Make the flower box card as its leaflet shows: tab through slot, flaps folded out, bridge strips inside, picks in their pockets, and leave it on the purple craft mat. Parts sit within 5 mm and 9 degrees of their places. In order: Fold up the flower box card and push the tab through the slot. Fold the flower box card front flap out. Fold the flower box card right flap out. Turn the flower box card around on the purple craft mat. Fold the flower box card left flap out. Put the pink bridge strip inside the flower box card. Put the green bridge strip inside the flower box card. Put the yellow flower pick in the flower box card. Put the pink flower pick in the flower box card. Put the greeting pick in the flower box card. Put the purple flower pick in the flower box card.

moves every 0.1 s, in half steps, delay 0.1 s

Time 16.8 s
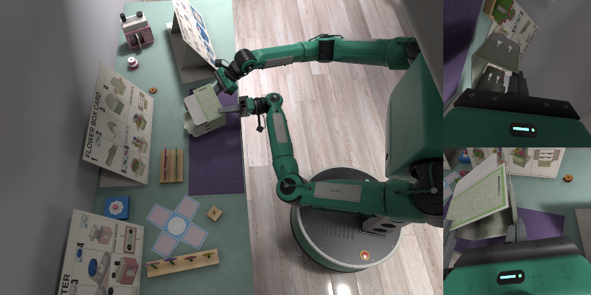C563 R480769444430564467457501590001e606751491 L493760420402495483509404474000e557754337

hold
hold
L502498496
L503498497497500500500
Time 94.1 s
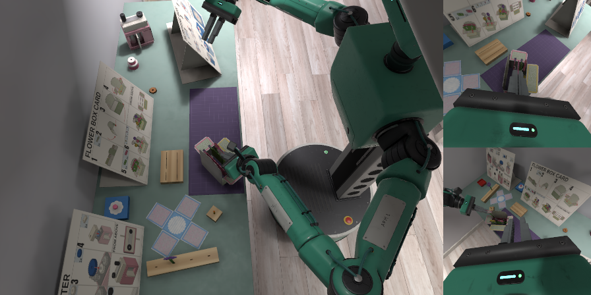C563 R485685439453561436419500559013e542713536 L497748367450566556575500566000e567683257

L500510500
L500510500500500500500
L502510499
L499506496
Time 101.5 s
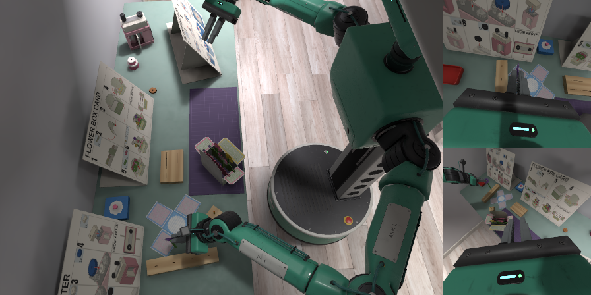C563 R485685438453561436419500559013e542713536 L459751299425567500502502600003e576691251

L535436599503532500500
L536440600502530499500e492466509
L538444603500528500500e487464513
L538448603501528502500
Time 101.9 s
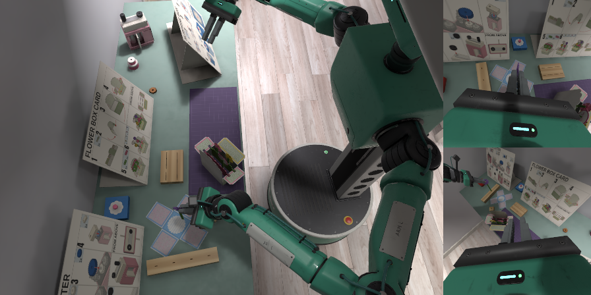C563 R485685438453561436419500559013e542713536 L466738319428567518524500597003e577684251

L541452603503528500500
L541456603502528499500
L541462606502530499500
L542470611503532500500
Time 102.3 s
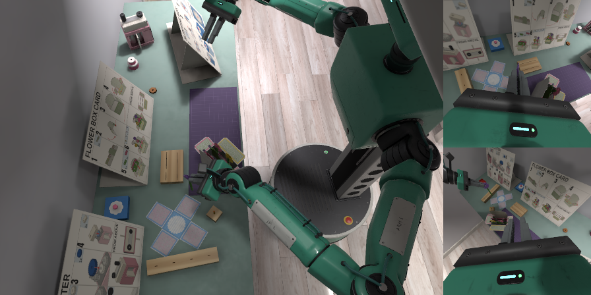C563 R485685438453561436419500559013e542713536 L474729341433566532543500590003e574679254

L543480612503534500500e463482528
L545492611503536500500e457484536
L542514605503538500500
L540540596502538499500
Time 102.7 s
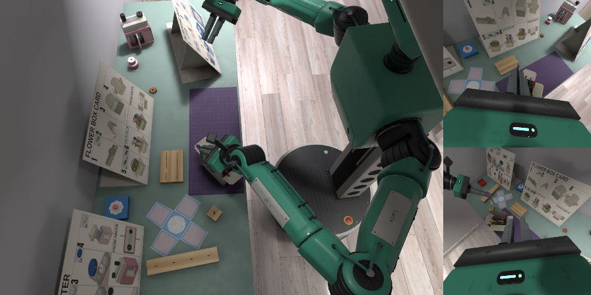C563 R485685438453562436419500559013e542713536 L482726364443566549564498577003e567675260

L531568573502528499500
L521588547500518500500
L513586525501508502500
L508570509
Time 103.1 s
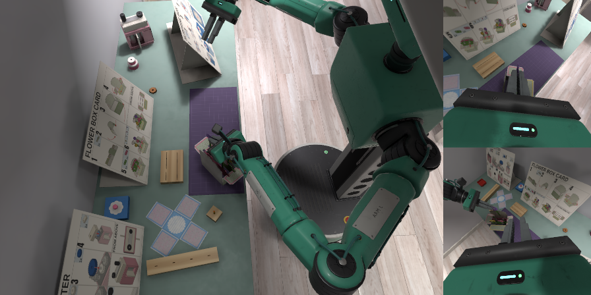C563 R485686439453561436419500559013e542713536 L488741378453566559577497564003e558681265

L504538502
L502512499500500500500
L502498499
hold
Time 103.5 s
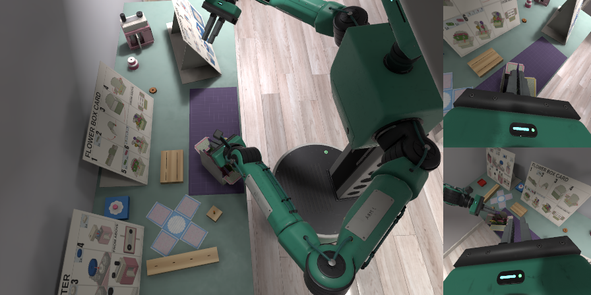C563 R485685438453561436419500559013e542713536 L488748378453565559577497564003e556687266

hold
hold
L503498497
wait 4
L498498501499498498500
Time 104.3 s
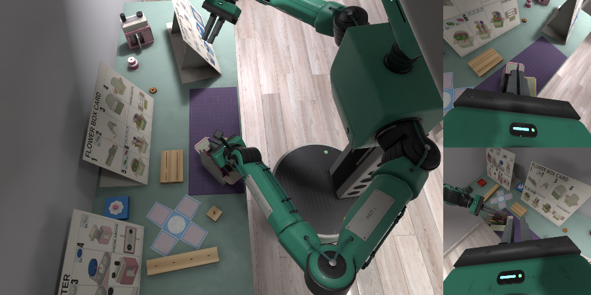C563 R485685439453561436419500559013e542713536 L488748378453565559577497564003e556687266

L498500501497498497500
L500504500
L502508499
L500508497
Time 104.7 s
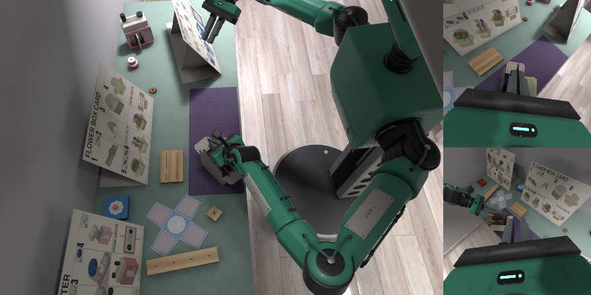C563 R485685439453561436419500559013e542713536 L488749378453567558576497565003e556686267

L499506496
L499506496
L500508497
L502510499
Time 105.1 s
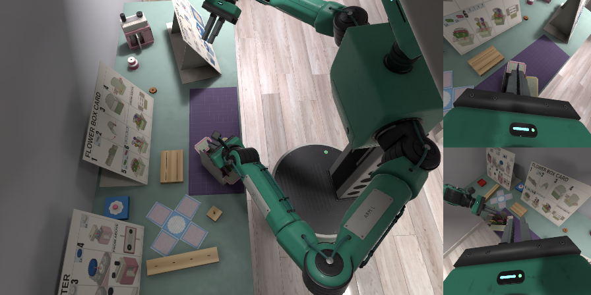C563 R485685439453561436419500559013e542713536 L487750378453567558576497565003e555687267

L503512500
L503512500
L502510499502500499500
L502508499
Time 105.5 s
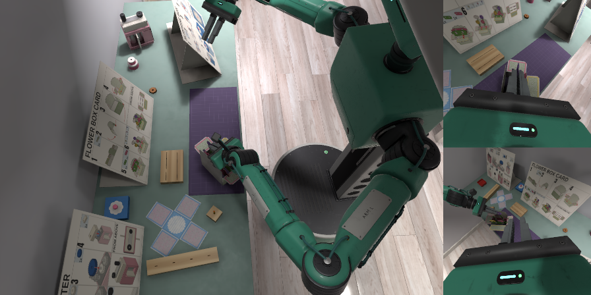C563 R485685439453561436419500559013e542713536 L487753378453567558576497565003e555689267

L502510499503500497500
L502510499
L502510499502500499500
L502510499502500499500
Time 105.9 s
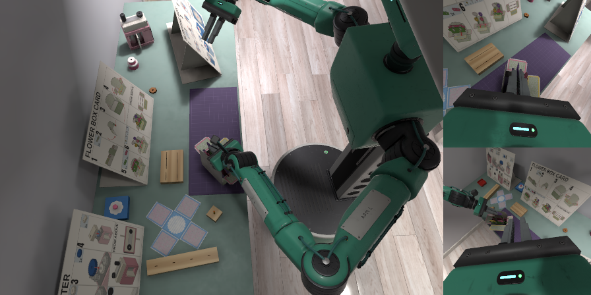C563 R485685439453561436419500559013e542713536 L487755377454566559576494565003e555691267

L502512499
L502510499502500499500
hold
hold
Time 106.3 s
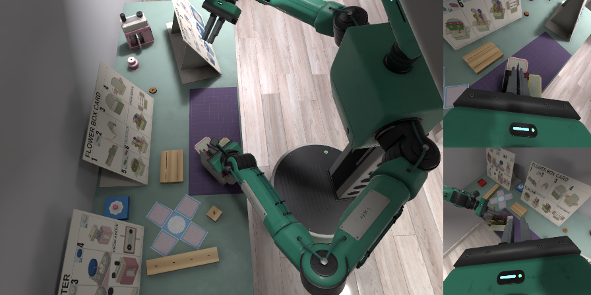C563 R485685439453561436419500559013e542713536 L487758377455566560576493565003e555692267

hold
hold
L503498500500500500513
hold
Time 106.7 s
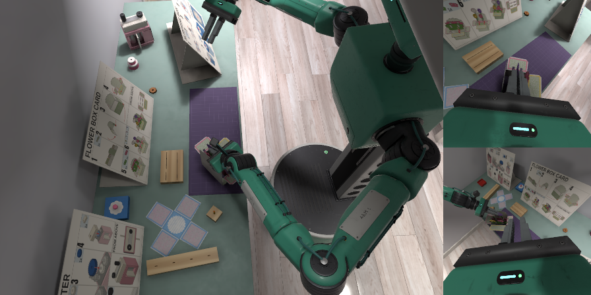C563 R485685439453561436419500559013e542713536 L487758377455566560576493565004e555692267

hold
hold
L506492495
L516480482
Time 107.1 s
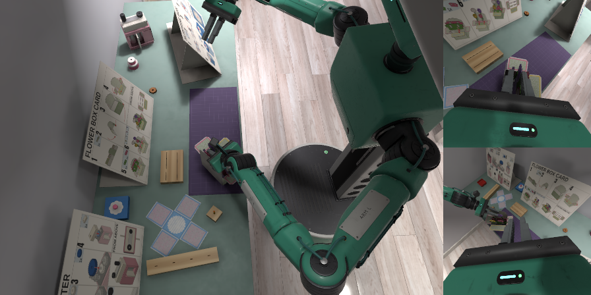C563 R485685439453561436419500559013e542713536 L487758377455566560576493565016e555692267

L524462470
L530442465
L530428465500500500514e541448474
L530418467
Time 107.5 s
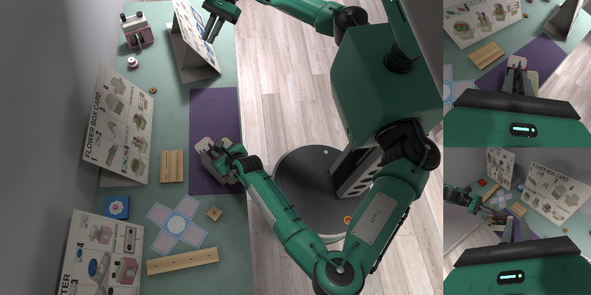C563 R485685438453561436419500559013e542713536 L490751372455566560576493565016e560687262

L527412470500500500528
L526410471
L522422474
L514456486
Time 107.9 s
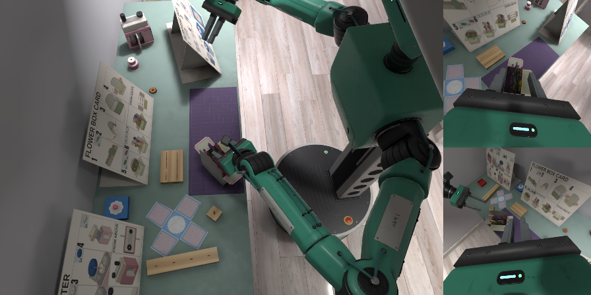C563 R485685439453561436419500559013e542713536 L496731365455566560576493565050e571678256

hold
hold
hold
L503498500
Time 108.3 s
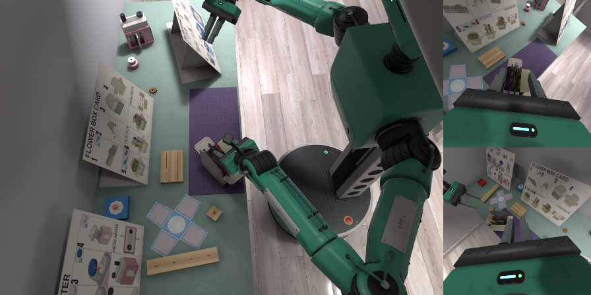C563 R485686438453562436419500559013e542713536 L497728364455566560576493565050e574676255

hold
hold
L503498500
hold
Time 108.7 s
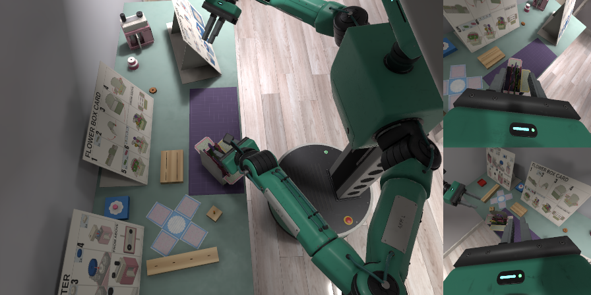C563 R485685438453561436419500559013e542713536 L497728364455566560576493565050e574676255

hold
hold
hold
hold
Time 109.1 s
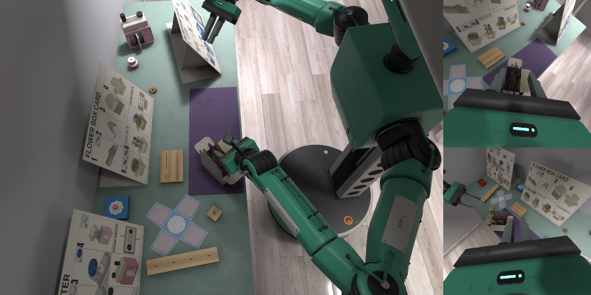C563 R485685438453561436419500559013e542713536 L497728364455566560576493565050e574676255

hold
hold
hold
hold
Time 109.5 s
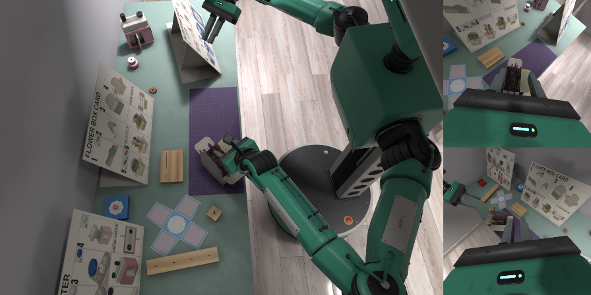C563 R485685438453561436419500559013e542713536 L497728364455566560576493565050e574676255

done
